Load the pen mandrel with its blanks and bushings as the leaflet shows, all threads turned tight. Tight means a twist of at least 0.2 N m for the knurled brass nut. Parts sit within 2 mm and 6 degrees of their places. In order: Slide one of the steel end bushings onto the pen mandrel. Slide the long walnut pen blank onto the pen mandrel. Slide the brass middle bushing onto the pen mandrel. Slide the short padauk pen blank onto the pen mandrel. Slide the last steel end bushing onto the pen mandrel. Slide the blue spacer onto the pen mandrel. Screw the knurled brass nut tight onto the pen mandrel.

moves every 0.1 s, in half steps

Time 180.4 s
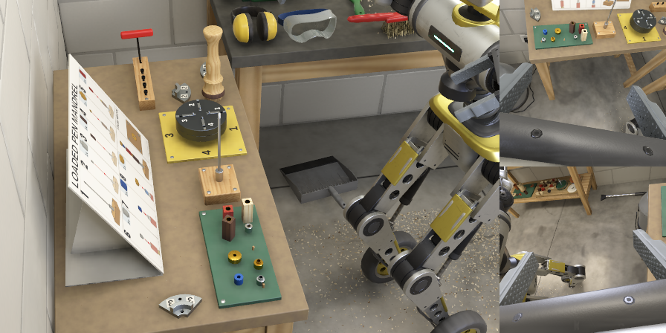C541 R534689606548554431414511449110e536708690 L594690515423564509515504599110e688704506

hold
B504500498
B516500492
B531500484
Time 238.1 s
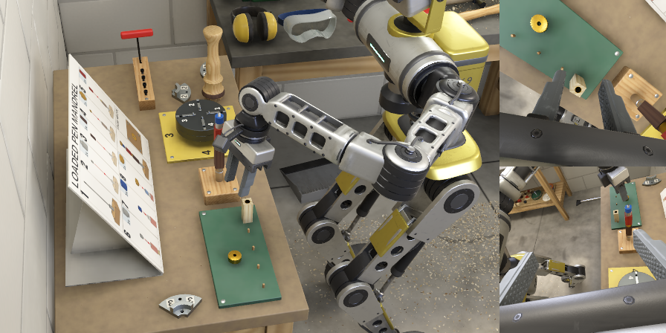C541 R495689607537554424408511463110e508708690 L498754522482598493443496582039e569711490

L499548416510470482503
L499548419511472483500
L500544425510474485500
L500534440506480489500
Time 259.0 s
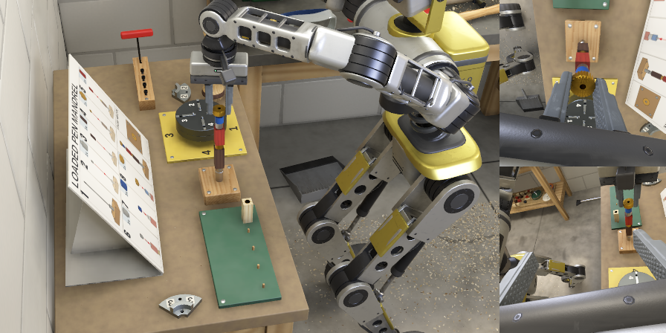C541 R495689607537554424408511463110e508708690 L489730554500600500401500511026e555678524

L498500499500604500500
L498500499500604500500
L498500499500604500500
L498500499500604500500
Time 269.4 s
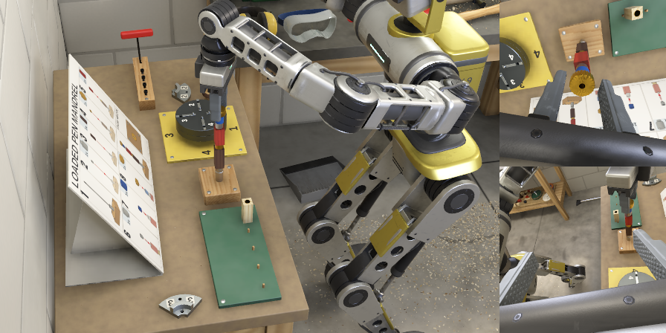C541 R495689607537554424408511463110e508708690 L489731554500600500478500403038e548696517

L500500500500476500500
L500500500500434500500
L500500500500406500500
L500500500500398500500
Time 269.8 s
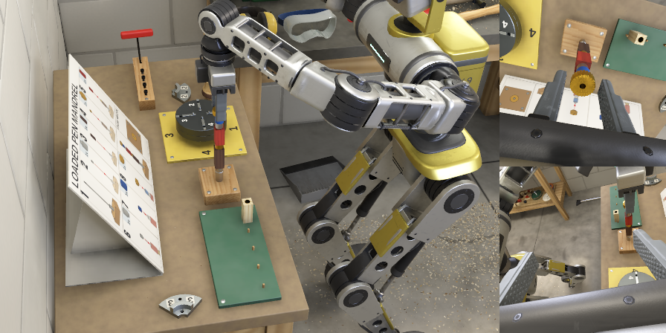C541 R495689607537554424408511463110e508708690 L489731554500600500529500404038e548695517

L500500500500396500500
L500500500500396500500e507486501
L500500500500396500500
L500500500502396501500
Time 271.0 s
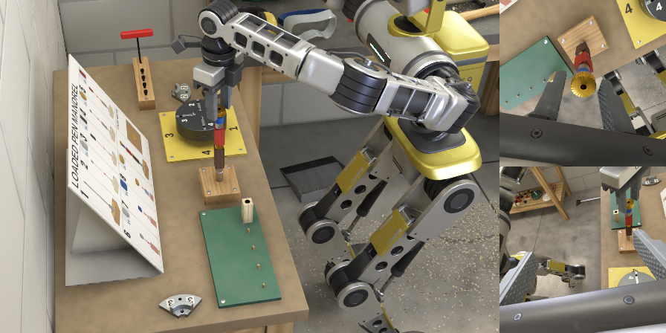C541 R495689607537554424408511463110e508708690 L489731554500600500545500589038e551688519

L500500500502396501500
L500500500500396500500e509482508
L500500500500396500500
L500500500500396500500
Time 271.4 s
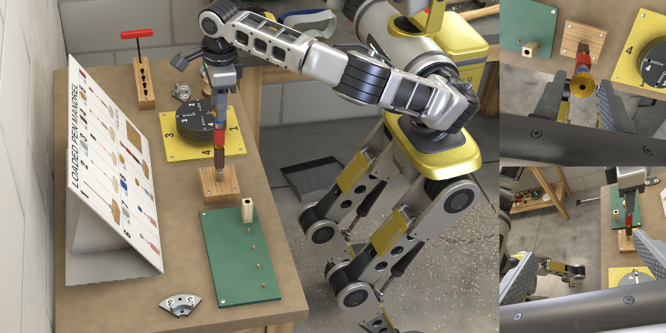C541 R495689607537554424408511463110e508708690 L489731554500600500468500595038e552684520

L500500500500396500500
L500500500500396500500
L500500500500396500500
L500500500500396500500
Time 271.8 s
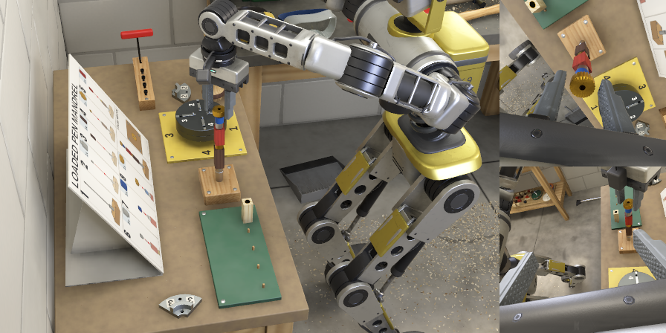C541 R495689607537554424408511463110e508708690 L489731554500600500410500543038e553681522

L500500500500396500500e509478515
L500500500500396500500
L500498500500396500500
L500500500500396500500
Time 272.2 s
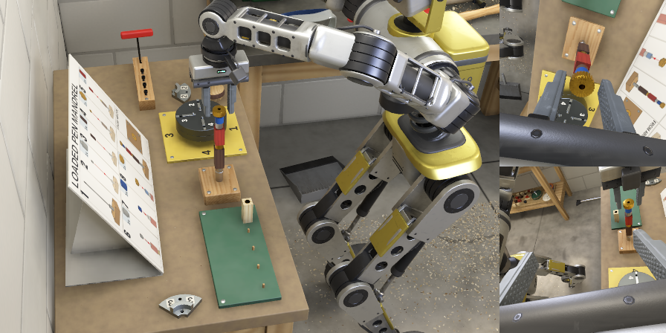C541 R495689607537554424408511463110e508708690 L489731554500600500406500466038e555677525

L500500500500420500500
L500500500500462500500
hold
hold
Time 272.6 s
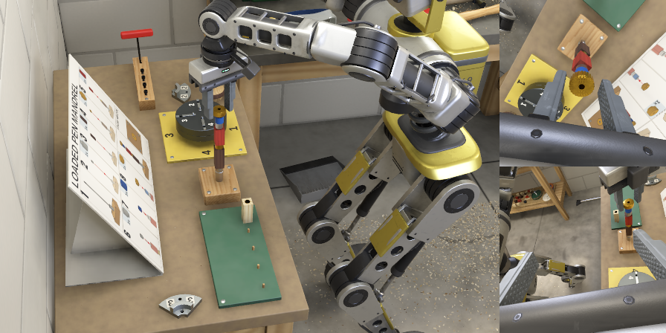C541 R495689607537554424408511463110e508708690 L489731554500600500419500442038e556676526

L500500500500502500462
hold
hold
hold
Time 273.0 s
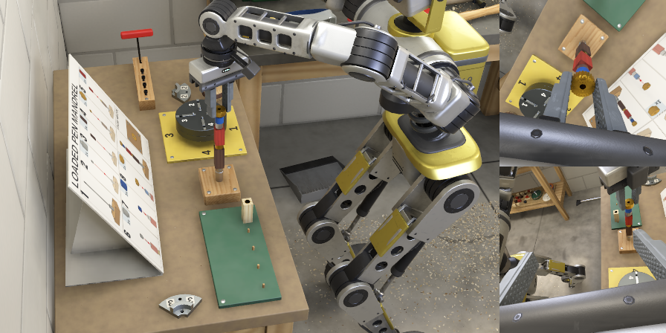C541 R495689607537554424408511463110e508708690 L489731554500600500418500443026e556676526

L498500499500524500500
L498500499500566500500
L498500499500594500500
L498500499500602500500
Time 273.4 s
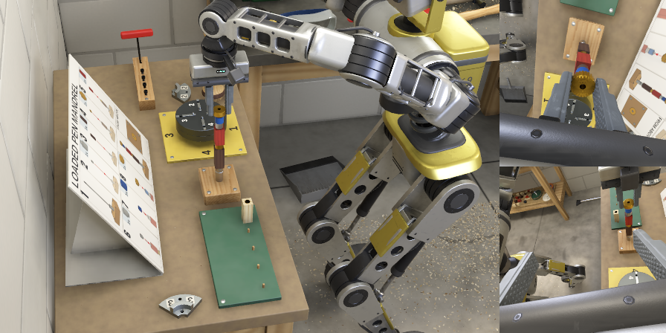C541 R495689607537554424408511463110e508708690 L489731554500600500400500491026e555678525

L498500499500604500500
L498500499500606500500e495514491
L498500499500606500500
L498500499500604500500
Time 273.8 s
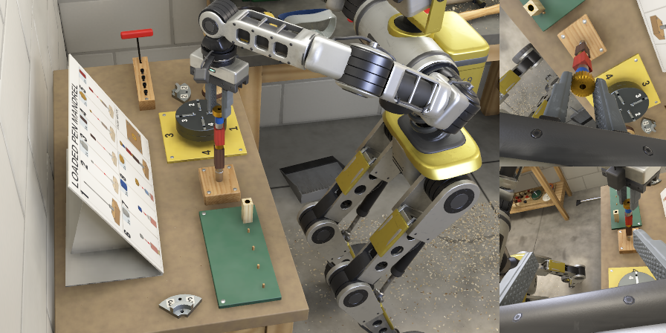C541 R495689607537554424408511463110e508708690 L489731554500600500424500565026e553681522

L498500499500604500500
L498500499500604500500
L498500499500604500500
L498500499500604500500e497510495
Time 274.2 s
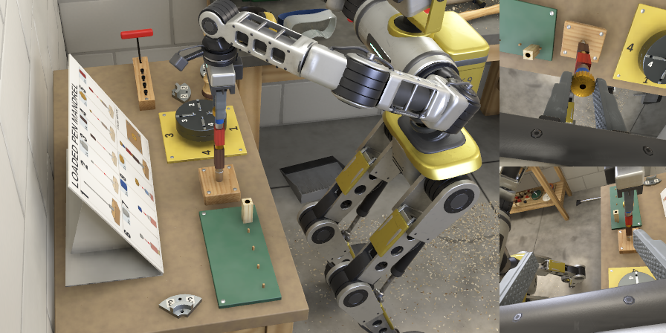C541 R495689607537554424408511463110e508708690 L489731554500600500493500600026e552685520

L498500499500604500500
L498500499500604500500
L498500499500604500500
L498500499500604500500
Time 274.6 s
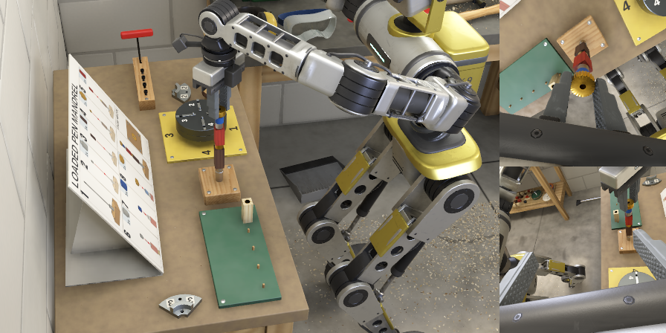C541 R495689607537554424408511463110e508708690 L489731554500600500566500575026e551688519

L498500499500604500500
L498500499500604500500
L498500499500604500500
L498500499500604500500e498506499
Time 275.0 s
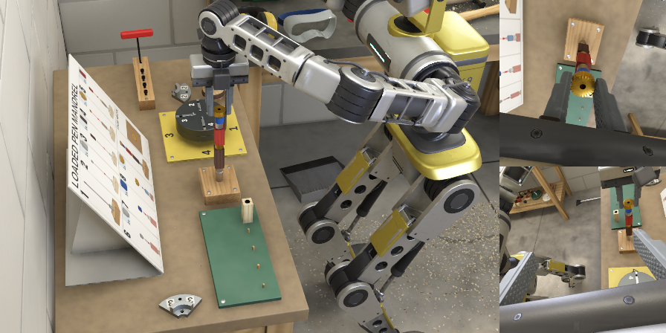C541 R495689607537554424408511463110e508708690 L489731554500600500600500506026e549691518

L498500499500604500500
L498500499500604500500
L498500499500604500500
L498500499500604500500
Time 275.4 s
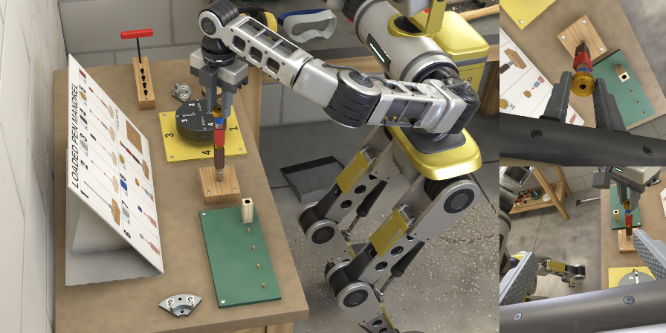C541 R495689607537554424408511463110e508708690 L489731554500600500574500433026e549693517

L498500499500604500500
L498500499500604500500
L498500499500604500500
L498500499500604500500e498506499
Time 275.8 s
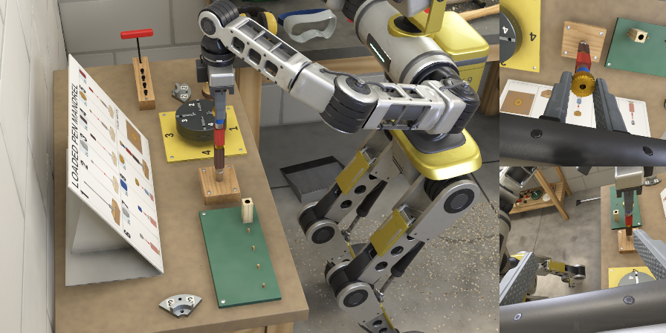C541 R495689607537554424408511463110e508708690 L489731554500600500504500400026e547696517

L498500499500580500500
L498500499500538500500
hold
hold
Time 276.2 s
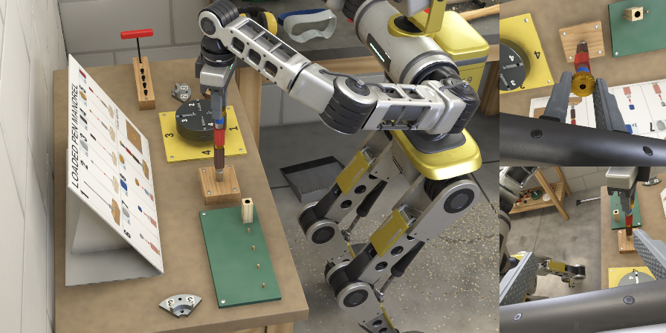C541 R495689607537554424408511463110e508708690 L489731554500600500478500403026e547697517

L498500499500500500512
hold
hold
hold
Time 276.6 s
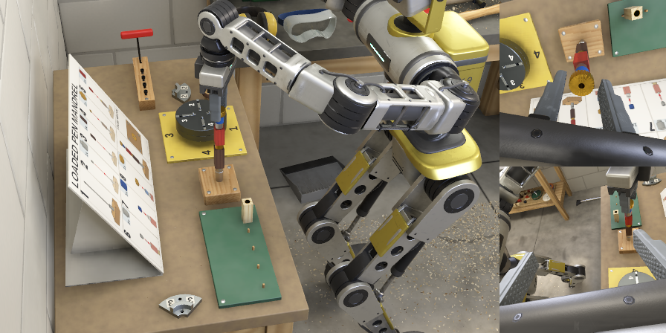C541 R495689607537554424408511463110e508708690 L489731554500600500477500403038e547697517

L502500501500492500500
L502500501500454500500
L500500500500412500500
L500500500500394500500
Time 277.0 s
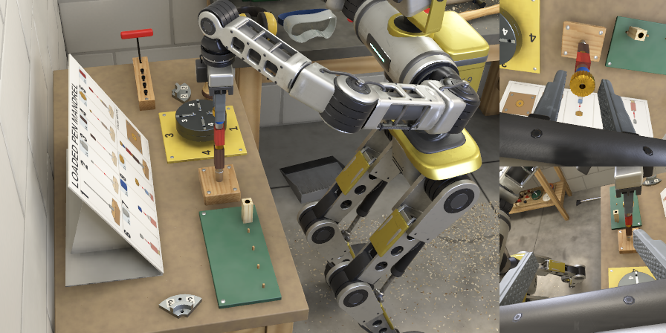C541 R495689607537554424408511463110e508708690 L489731554500600500522500402038e548696517

L500500500500392500500e507484501
L500500500500390500500
L500500500500390500500
L500500500500392500500
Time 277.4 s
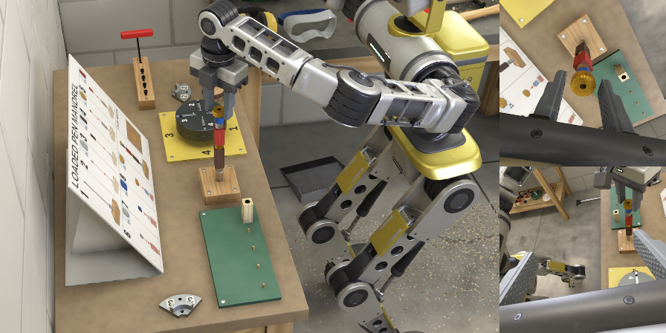C541 R495689607537554424408511463110e508708690 L489731554500600500587500450038e549693517

L500500500500392500500
L500500500500390500500
L500500500500390500500
L500500500500390500500e510482503
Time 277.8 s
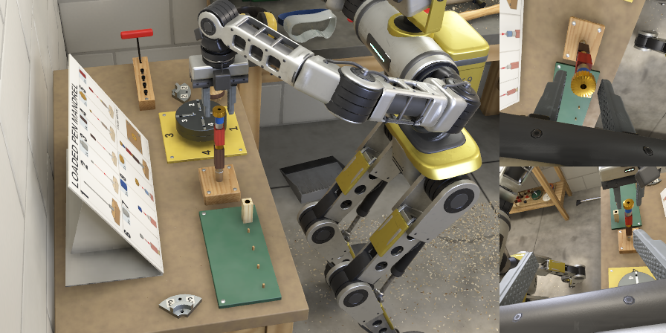C541 R495689607537554424408511463110e508708690 L489731554500600500595500531038e549691518

L500500500500392500500
L499498502500392500500
L500500500500390500500
L500500500499390502500
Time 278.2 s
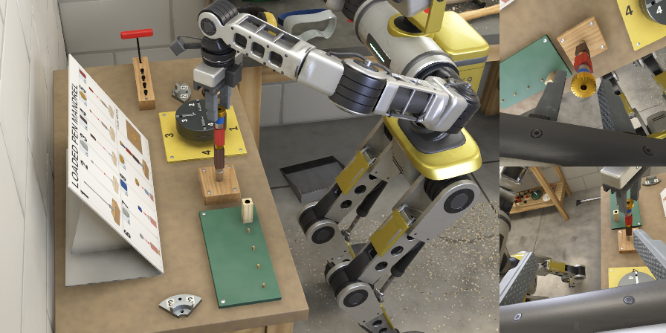C541 R495689607537554424408511463110e508708690 L489731554500600500541500591038e551688519

L500500500500392500500
L500500500500392500500
L500500500500390500500e508480509
L500500500500390500500
